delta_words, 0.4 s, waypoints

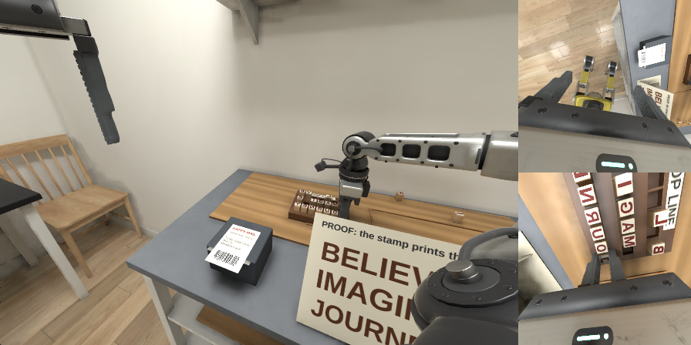R 243 343 435, 0 100 0, 38 0 93, 17. L -191 40 141, 0 100 0, 78 0 62, 110. Base. Camera 396, 0 43 90, 100 0 0

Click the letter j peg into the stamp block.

R up 1 open 11 L away 1 B500500500
